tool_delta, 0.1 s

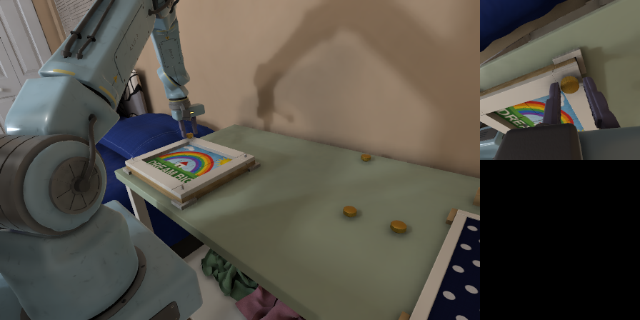R -215 284 862, 0 100 0, 82 0 57, 31. Base. Camera 341, -4 42 91, 100 10 0

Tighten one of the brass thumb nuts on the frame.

R493501500500500445500 B500500500
